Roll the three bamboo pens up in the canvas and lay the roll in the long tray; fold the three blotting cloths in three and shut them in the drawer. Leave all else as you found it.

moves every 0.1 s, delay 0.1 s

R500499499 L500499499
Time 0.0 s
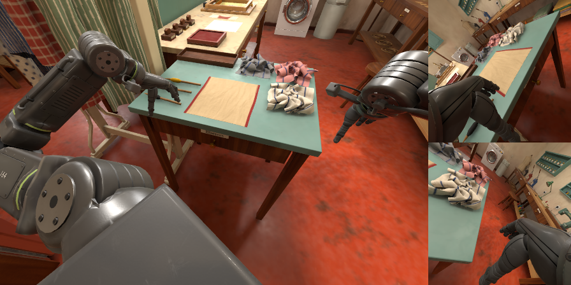C550 R587579329500600500568500573081t513490603i518589604m503590605r489590602l476588586e600522242 L464581356500600500432500427081t513510603i518411604m503410605r489410602l476412586e397570296 E543550

R500497499 L500497499
R500493499e500494501 L500493499e500494500
R500487498e500488500 L500487498e500487500
R500480498e500481500 L500480498e500480500
R500474498e499477500 L500474498e500476502
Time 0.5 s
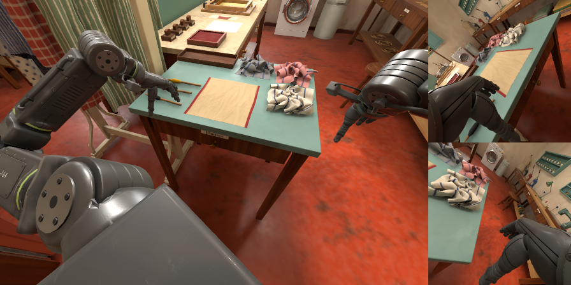C550 R587579329500600500568500573081t513490603i518589604m503590605r489590602l476588586e600522242 L464581356500600500432500427081t513510603i518411604m503410605r489410602l476412586e397570296 E543550

R500470499e499474500 L500470499e501475503
R500470499e499473500 L500470499e501474503
R500472499e500474501 L500471499e501474502
R500474499e500474501 L500473499e500473500
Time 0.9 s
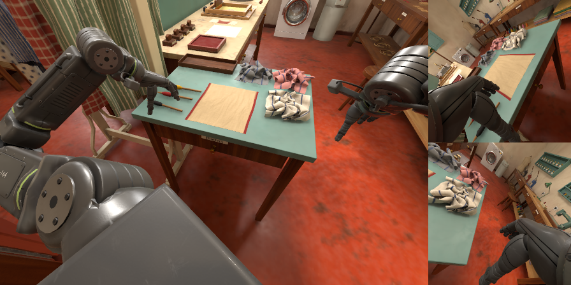C550 R587577329500600500568500573081t513490603i518589604m503590605r489590602l476588586e600522242 L464579356500600500432500427081t513510603i518411604m503410605r489410602l476412586e397570297 E543550

R500472498e500473501 L500471498e500472500
R500472498e500473500 L500471498e500472500
R500471498e500473500 L500471498e500472501
R500472499e500474501 L500473499e500473501
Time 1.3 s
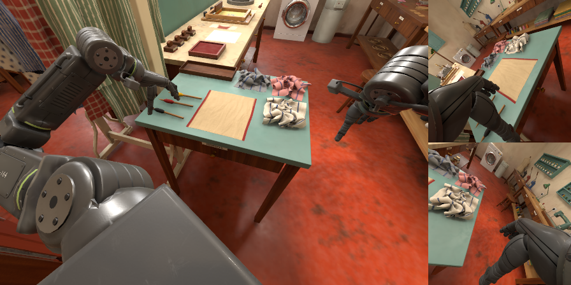C550 R587577329500600500568500573081t513490603i518589604m503590605r489590602l476588586e600522242 L464579355500600500432500427081t513510603i518411604m503410605r489410602l476412586e397570296 E543550

R500473499e500474501 L500473499e500473501
R500474499e500474501 L500474499e500474500
R500474498e500473501 L500473498e500473500
R500472498e500473501 L500472498e500472500
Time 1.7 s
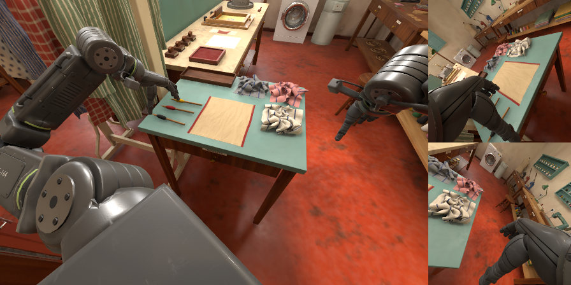C550 R587577329500600500568500573081t513490603i518589604m503590605r489590602l476588586e600521242 L464579356500600499432500427081t513510603i518411604m503410605r489410602l476412586e397569297 E543550

R500471498e500472500 L500470498e500471501
R500472499e499473501 L500472499e500472501
R500475499e500475501 L500475499e500474500
R500480499e500477502 L500480499e499476498
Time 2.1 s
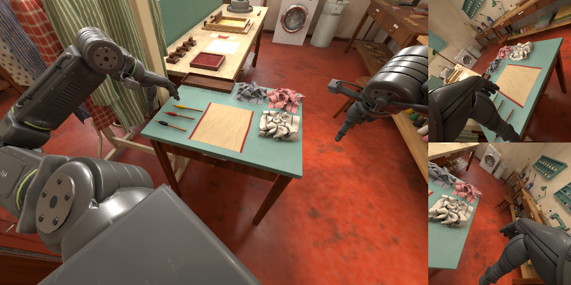C550 R587577329500600500568500573081t513490603i518589604m503590605r489590602l476588586e600522242 L464579355500600500432500427081t513510603i518411604m503410605r489410602l476412586e397570296 E543550

R500487498e501484501 L500486498e499482498
hold
R500497498
hold
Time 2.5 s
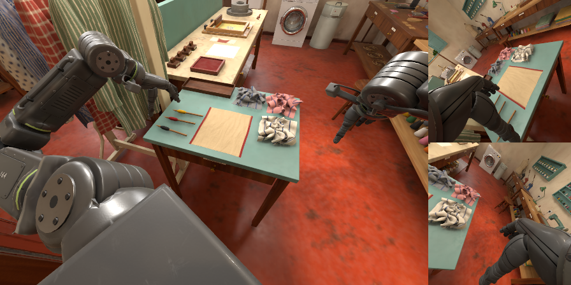C550 R587579329500600500568500573081t513490603i518589604m503590605r489590602l476588586e600522242 L464581355500600499432500427081t513510603i518411604m503410605r489410602l476412586e397570296 E543550

hold
hold
hold
B504506506
B513517518
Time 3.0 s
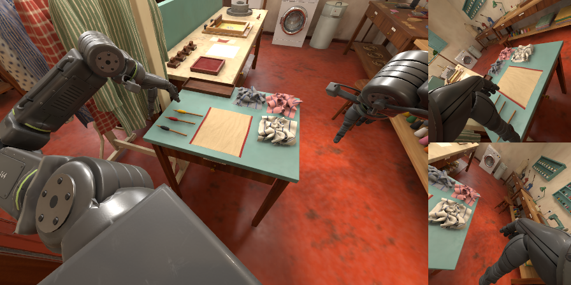C550 R587579329500600500568500573081t513490603i518589604m503590605r489590602l476588586e600522242 L464581355500600500432500427081t513510603i518411604m503410605r489410602l476412586e397570296 E543550

B523530532
L498503506 B529540542
R498502507 B532544547
B530542544
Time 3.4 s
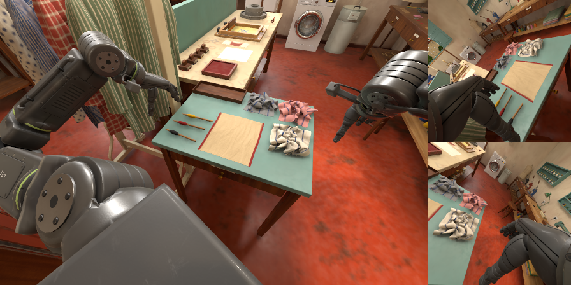C550 R586579330499600500568500573081t513490603i518589604m503590605r489590602l476588586e599522244 L464580356500600500432500427081t513510603i518411604m503410605r489410602l476412586e396570297 E543550

B525534536
B516521523
hold
B500501501
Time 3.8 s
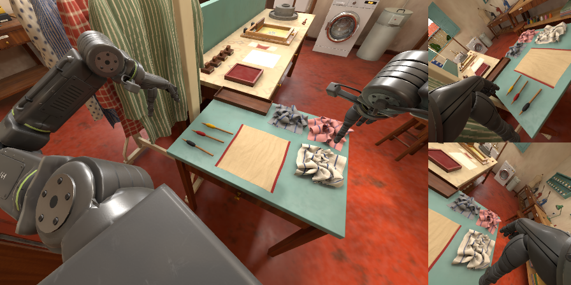C550 R587579328500600499568501573081t513490603i518589604m503590605r489590602l476588586e601522239 L464581354500600499432499427081t513510603i518411604m503410605r489410602l476412586e398570293 E543550

B499500500
B501502502
B503503504
B504505505
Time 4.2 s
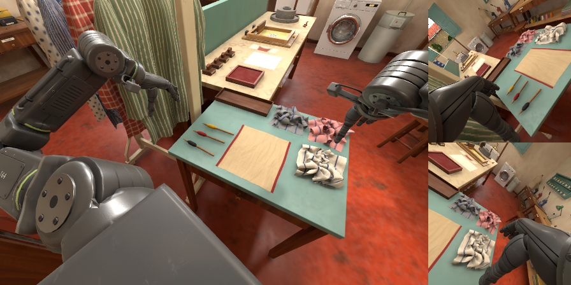C550 R587579329500600500568500573081t513490603i518589604m503590605r489590602l476588586e600522243 L464580356500600500432500427081t513510603i518411604m503410605r489410602l476412586e396570297 E543550

B504505505
B504506506
B505506506
B505507507
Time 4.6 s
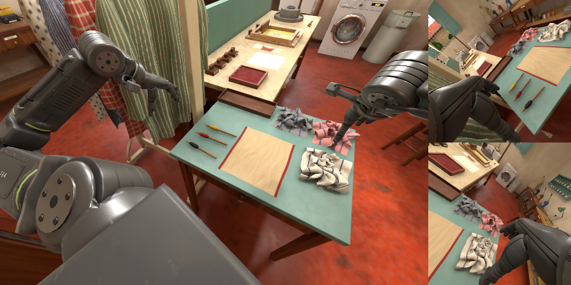C550 R587579329500600500568501573081t513490603i518589604m503590605r489590602l476588586e600522241 L464581355500600499432500427081t513510603i518411604m503410605r489410602l476412586e397570295 E543550

B506507508
B506508509
B507508509
B507508509
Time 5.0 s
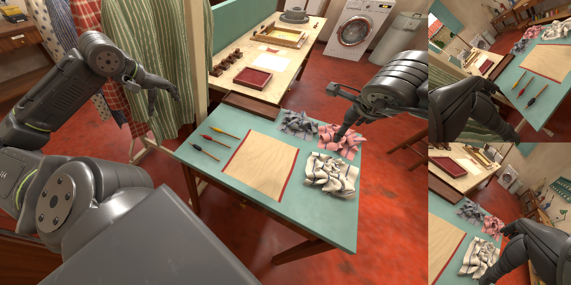C550 R587579329500600500568500573081t513490603i518589604m503590605r489590602l476588586e600522242 L464581356500600499432500427081t513510603i518411604m503410605r489410602l476412586e397570296 E543550

B507509509
B506509510
B506509510
B507509510
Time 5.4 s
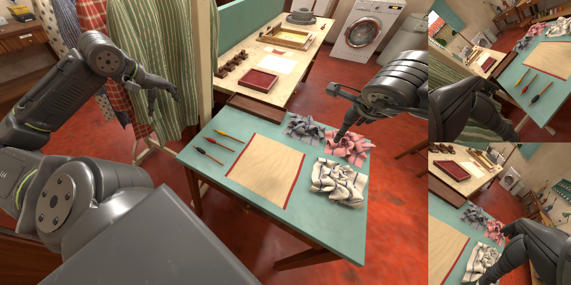C550 R587579329500600500568500573081t513490603i518589604m503590605r489590602l476588586e600522242 L464581355500600500432500427081t513510603i518411604m503410605r489410602l476412586e397570296 E543550

B507509509
B507509509
B507508509
B506508509
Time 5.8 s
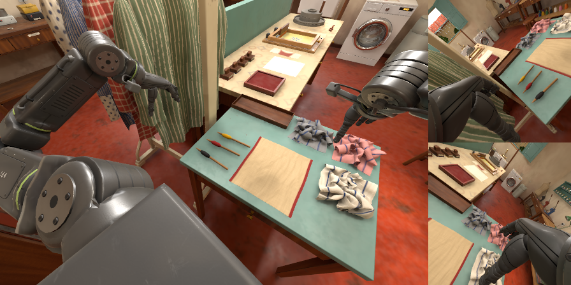C550 R587579329500600500568500573081t513490603i518589604m503590605r489590602l476588586e600522243 L464581355500600500432500427081t513510603i518411604m503410605r489410602l476412586e397570296 E543550

B506507508
B505507508
B505507507
B504506507
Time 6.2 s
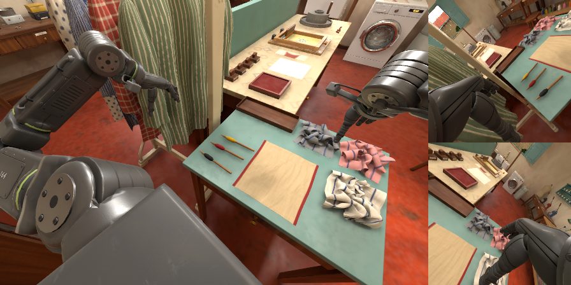C550 R587579329500600500568500573081t513490603i518589604m503590605r489590602l476588586e600522242 L464581355500600500432500427081t513510603i518411604m503410605r489410602l476412586e397570296 E543550

B504505505
B504504505
B503504504
B502503503
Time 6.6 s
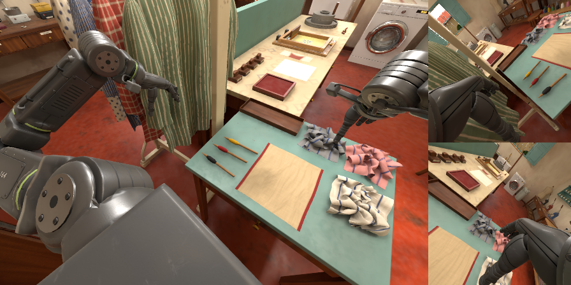C550 R587579329500600500568500573081t513490603i518589604m503590605r489590602l476588586e600522242 L464581355500600500432500427081t513510603i518411604m503410605r489410602l476412586e397570296 E543550

B501502502
hold
hold
B501500500
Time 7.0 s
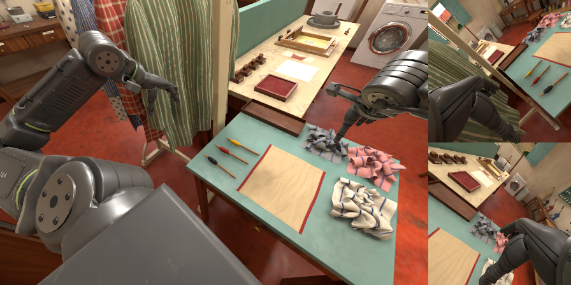C550 R587579329500600500568500573081t513490603i518589604m503590605r489590602l476588586e600522242 L464581355500600499432500427081t513510603i518411604m503410605r489410602l476412586e397570295 E543550

hold
B501501501
B501502502
hold
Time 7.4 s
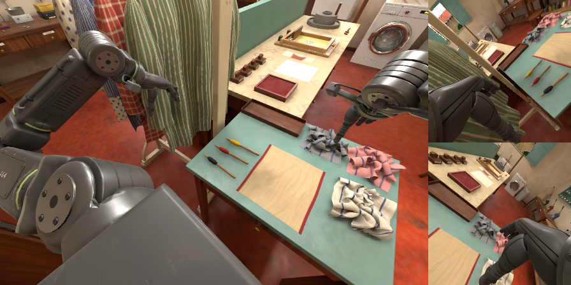C550 R587579329500600500568500573081t513490603i518589604m503590605r489590602l476588586e600522242 L464581356500600500432500427081t513510603i518411604m503410605r489410602l476412586e397570296 E543550

B501502502
B502502503
B502503503
B502503503
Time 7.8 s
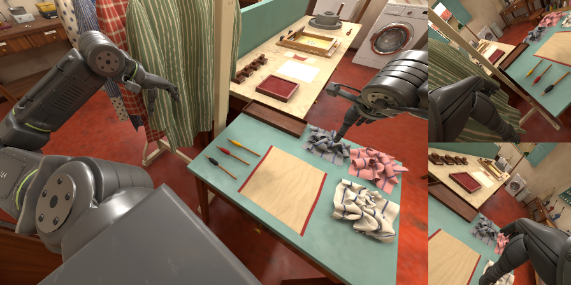C550 R587579329500600500568500573081t513490603i518589604m503590605r489590602l476588586e600522242 L464581356500600500432500427081t513510603i518411604m503410605r489410602l476412586e397570296 E543550

B502503503
B503503504
B503504504
B503504504
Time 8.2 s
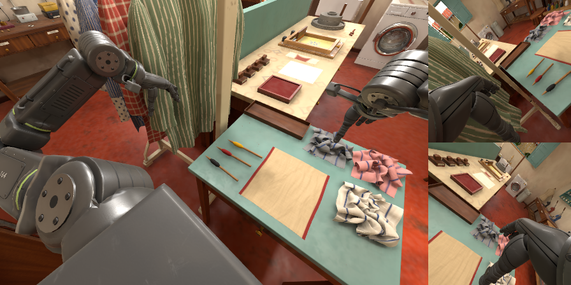C550 R587579329500600500568500573081t513490603i518589604m503590605r489590602l476588586e600522242 L464581355500600500432500427081t513510603i518411604m503410605r489410602l476412586e397570296 E543550

B503504504
B503504504
B504504505
B504504505
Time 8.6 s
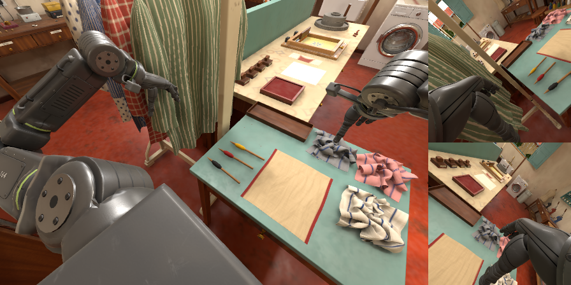C550 R587579329500600500568500573081t513490603i518589604m503590605r489590602l476588586e600522242 L464581355500600499432500427081t513510603i518411604m503410605r489410602l476412586e397570296 E543550

B504504505
B503505505
B503505505
B503505505
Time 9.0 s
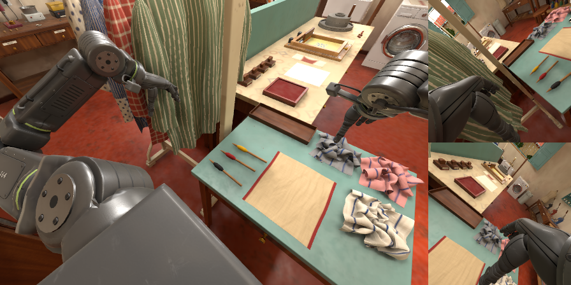C550 R587579329500600500568500573081t513490603i518589604m503590605r489590602l476588586e600522242 L464581355500600500432500427081t513510603i518411604m503410605r489410602l476412586e397570296 E543550

B504504505
B504504505
B504504505
B503505504
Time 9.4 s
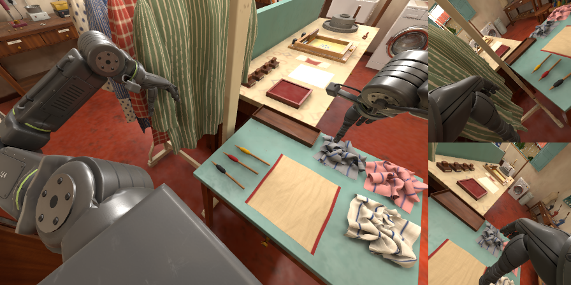C550 R587579329500600500568500573081t513490603i518589604m503590605r489590602l476588586e601522242 L464581355500600500432500427081t513510603i518411604m503410605r489410602l476412586e397570296 E543550

B503504504
B503504504
B503504505
B503504504
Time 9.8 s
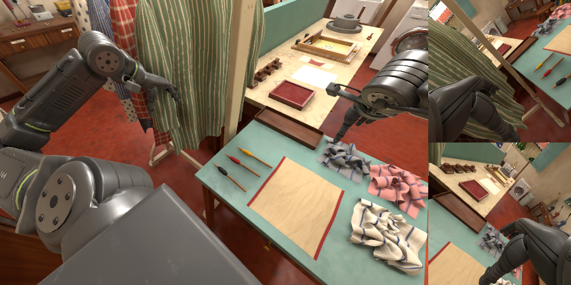C550 R587579329500600500568500573081t513490603i518589604m503590605r489590602l476588586e600522242 L464581355500600499432500427081t513510603i518411604m503410605r489410602l476412586e397570296 E543550

B503503504
B503503503
B502503503
B502503503
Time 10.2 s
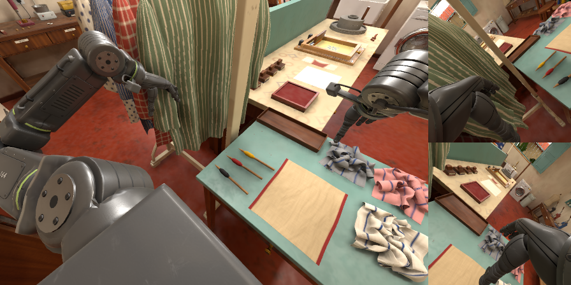C550 R587579329500600500568500573081t513490603i518589604m503590605r489590602l476588586e600522242 L464581355500600500432500427081t513510603i518411604m503410605r489410602l476412586e397570296 E543550

B502503503
B502502503
B501502502
hold
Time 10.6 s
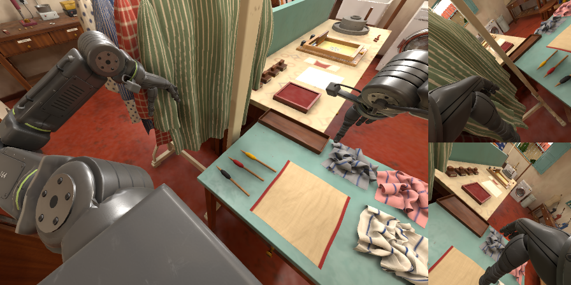C550 R587579329500600500568500573081t513490603i518589604m503590605r489590602l476588586e600522242 L464581355500600500432500427081t513510603i518411604m503410605r489410602l476412586e397570296 E543550

B501501501
hold
hold
hold
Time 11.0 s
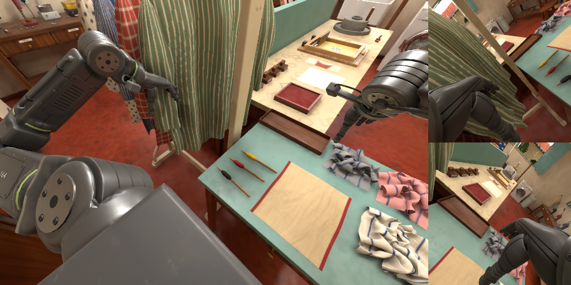C550 R587579329500600500568500573081t513490603i518589604m503590605r489590602l476588586e600522242 L464581355500600500432500427081t513510603i518411604m503410605r489410602l476412586e397570296 E543550

hold
hold
E488501
E462504
E427508
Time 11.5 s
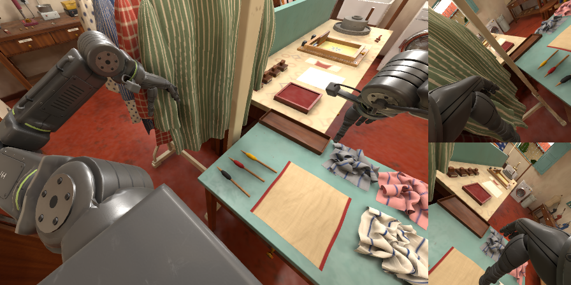C550 R587579329500600500568500573081t513490603i518589604m503590605r489590602l476588586e600522242 L464581355500600500432500427081t513510603i518411604m503410605r489410602l476412586e397570296 E543550

E395512
E376514
E375514
E393511
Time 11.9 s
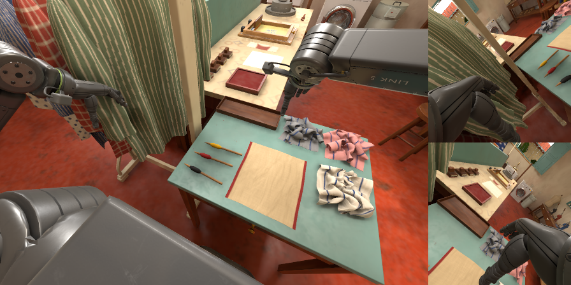C552 R555578350500600500544500590081t513490603i518589604m503590605r489590602l476588586e593522270 L429580339500600500456500410081t513510603i518411604m503410605r489410602l476412586e383570263 E526552

E427508
hold
hold
hold
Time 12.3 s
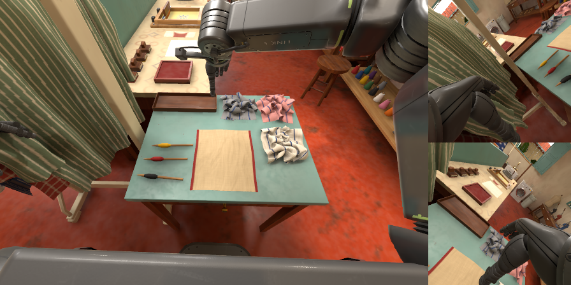C555 R500577361500600500502500600081t513490603i518589604m503590605r489590602l476588586e568521306 L391579299500600500498500400081t513510603i518411604m503410605r489410602l476412586e381569209 E501554

hold
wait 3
R501497499 L501497499
R501491499e499492500 L501491499e500491501
R501483499e499484500 L501482499e500483500
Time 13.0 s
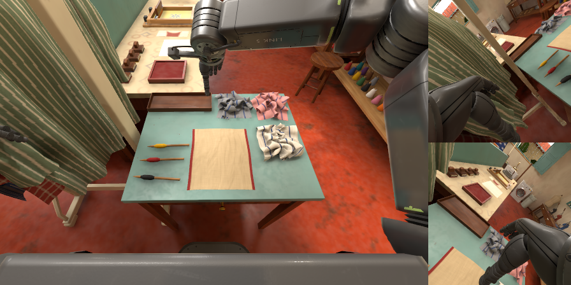C555 R497577361500600500500500600081t513490603i518589604m503590605r489590602l476588586e567521307 L389579297500600500500500400081t513510603i518411604m503410605r489410602l476412586e382569207 E500554

R501474499e499476500 L501474499e499475501
R501470498e499474500 L501469498e499474503
R501468499e499473500 L501469499e499473503
R501470499e499473500 L501469499e499472502
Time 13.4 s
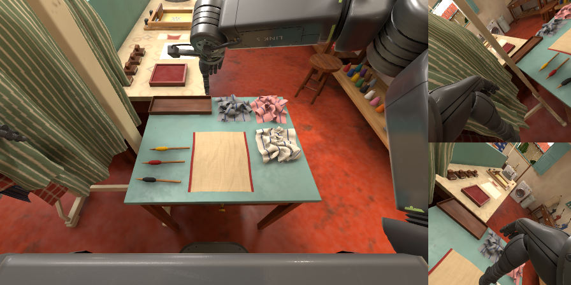C555 R497576361500600500500500600081t513490603i518589604m503590605r489590602l476588586e567520307 L389578297500600500500500400081t513510603i518411604m503410605r489410602l476412586e381568208 E500554

R502472499e499474500 L501472499e499472501
R502476499e499476500 L501475499e500475500
R502475498e499476500 L501475499e500476501
R501476499e499476501 L501476499e500476500
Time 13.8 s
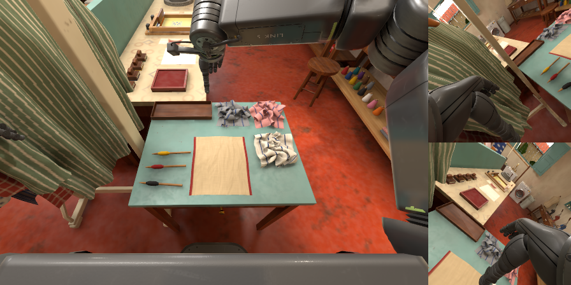C555 R497575361500600500500500600081t513490603i518589604m503590605r489590602l476588586e567520307 L389577297500600500500500400081t513510603i518411604m503410605r489410602l476412586e381568208 E500554

R501474499e499475501 L501474499e500474501
R501474499e499475501 L501474499e500473500
R501477498e499476501 L502476499e501474499
R501484498e499481501 L502483498e501478497
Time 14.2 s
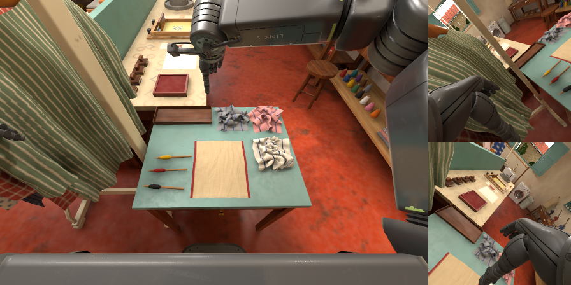C555 R497576361500600500500500600081t513490603i518589604m503590605r489590602l476588586e567520307 L389578297500600500500500400081t513510603i518411604m503410605r489410602l476412586e381569208 E500554

hold
R501497499
hold
hold
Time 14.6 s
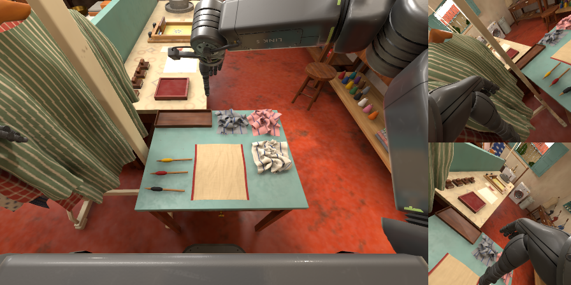C555 R497577361500600500500500600081t513490603i518589604m503590605r489590602l476588586e567521307 L389579297500600500500500400081t513510603i518411604m503410605r489410602l476412586e382568207 E500554

hold
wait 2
Lr500504501
Li501500500m501500500r500524499l501513505
Li502500500r501551481l504539502
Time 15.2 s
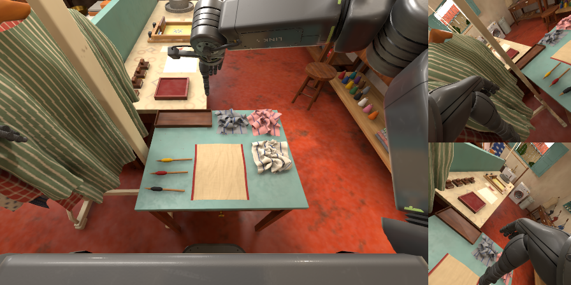C555 R497577361500600500500500600081t513490603i518589604m503590605r489590602l476588586e567521307 L389579296500600500500500400081t513510603i518411604m503410605r489410602l476412586e382568207 E500554

Lm502500500r502550460l506553481
L501499499r503529456l504540462
Lr502508471l503517464
Ll501502482
